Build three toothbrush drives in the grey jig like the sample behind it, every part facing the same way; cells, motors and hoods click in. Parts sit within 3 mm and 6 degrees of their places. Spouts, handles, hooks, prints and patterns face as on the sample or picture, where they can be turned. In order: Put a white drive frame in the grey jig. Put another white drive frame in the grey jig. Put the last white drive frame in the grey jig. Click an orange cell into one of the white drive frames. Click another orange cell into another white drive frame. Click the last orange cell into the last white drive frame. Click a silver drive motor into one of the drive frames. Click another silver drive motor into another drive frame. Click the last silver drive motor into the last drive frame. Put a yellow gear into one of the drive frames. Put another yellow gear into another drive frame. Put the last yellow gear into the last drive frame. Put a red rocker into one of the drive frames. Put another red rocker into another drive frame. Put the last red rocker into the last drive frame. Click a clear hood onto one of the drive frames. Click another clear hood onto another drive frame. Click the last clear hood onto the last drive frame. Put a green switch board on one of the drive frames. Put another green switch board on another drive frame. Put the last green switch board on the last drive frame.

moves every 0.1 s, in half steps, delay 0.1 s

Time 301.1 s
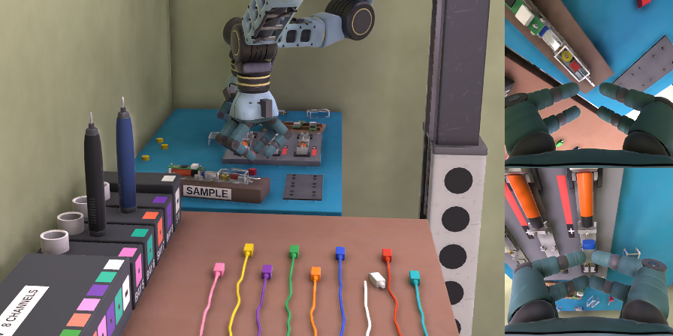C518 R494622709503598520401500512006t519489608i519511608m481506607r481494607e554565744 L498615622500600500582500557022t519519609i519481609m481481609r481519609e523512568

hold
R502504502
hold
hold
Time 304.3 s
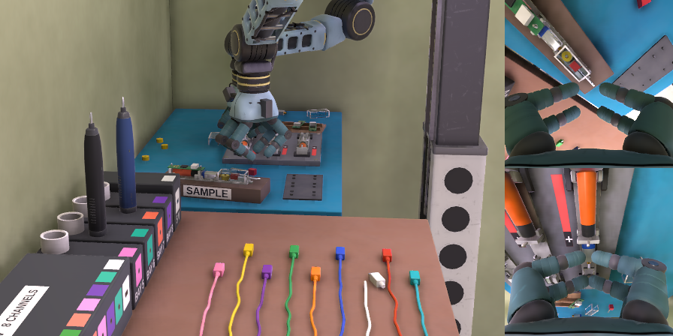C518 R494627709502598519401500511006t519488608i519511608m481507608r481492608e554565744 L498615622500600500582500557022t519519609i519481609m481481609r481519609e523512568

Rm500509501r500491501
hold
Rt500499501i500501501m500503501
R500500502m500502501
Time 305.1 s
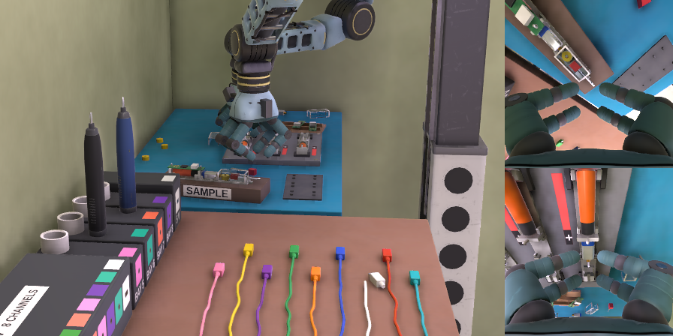C518 R494626709502598519401500511019t519482609i519518609m481518609r481483608e554565744 L498615622500600500582500557022t519519609i519481609m481481609r481519609e523512568

hold
R502500502
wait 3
Rt500505500i500495500m500495500r500504501
R500504500
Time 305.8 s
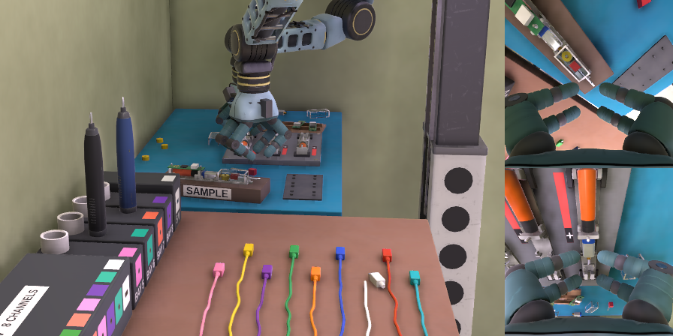C518 R494626710502598519401500511019t519482609i519518609m481518609r481483609e555565744 L498615622500600500582500557022t519519609i519481609m481481609r481519609e523512568

Rt500505500i500495500m500495500r500505501
R500506502t500505500i500495500m500495500r500505500
R502508502t500505500i500495500m500495500r500505500
R502510502t500505500i500495500m500495500r500505500
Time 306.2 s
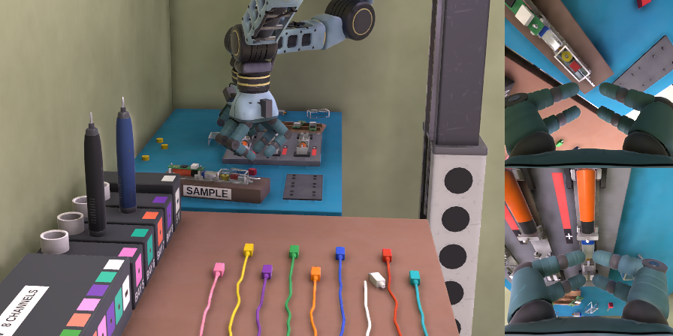C518 R494626710502598519401500511006t519489609i519511609m481511609r481489609e554565744 L498615622500600500582500557022t519519609i519481609m481481609r481519609e523512568

R502516500t500505500i500495500m500495500r500505500
R502522500t500503500i500499500m500497500
R502528502t500502498i500495496m500497497r500503497
R500534502i500495497
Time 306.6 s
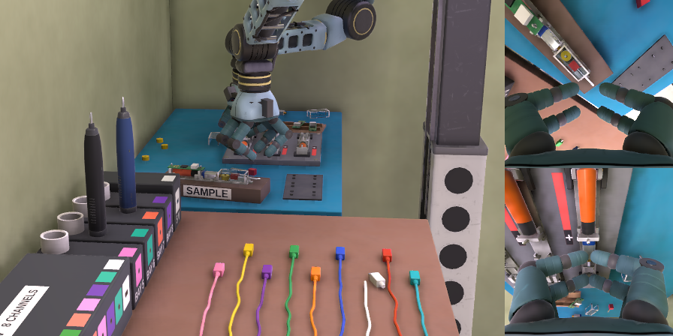C518 R494627709501598518401499511002t518492609i519510609m481507609r481493610e554565744 L499614622500600500582500557022t519519609i519481609m481481609r481519609e523512568

R500534502
R500532502
hold
hold
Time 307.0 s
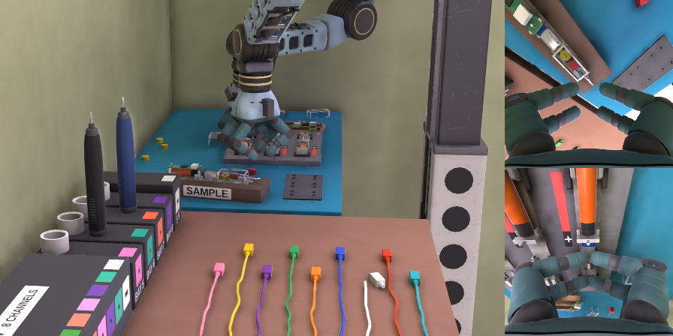C518 R494628709500599517401499511002t518491605i519510606m481506608r481493608e555565745 L499614622500600500582500557022t519519609i519481609m481481609r481519609e523512568

hold
R500520502t500502502i500496501m500500499r500500499
R502510502t500497503i500501502m500505500r500495500
R502496502t500492504i500507503m500510501r500490501
R502480500t500490504i500509503m500511502r500489502
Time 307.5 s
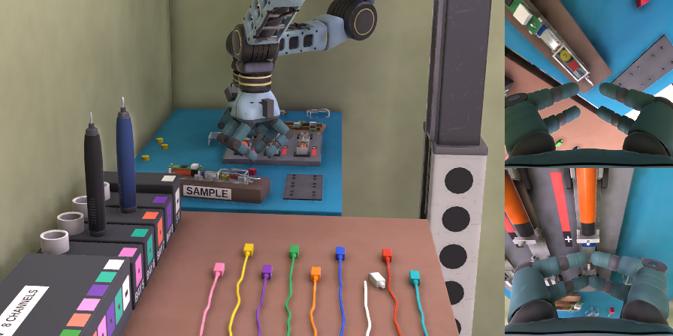C518 R494628709501599517401499511003t518491605i519510606m481509607r481491608e555566745 L499615622500600500582500557022t519519609i519481609m481481609r481519609e523512568

R502474500t500489504i500508502r500492501
R502478500t500496501
R502490502
hold
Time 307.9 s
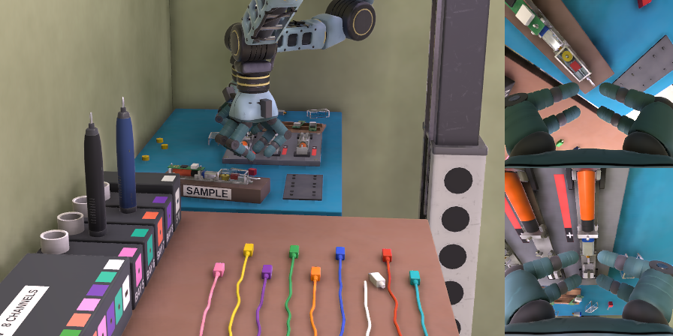C518 R494625709502598519401500511022t518480609i519518609m481518609r481482609e555566744 L498615622500600500582500557022t519519609i519481609m481481609r481519609e523512568

Rm500501500
hold
hold
R500496506t500495500i500505500m500506500r500494500
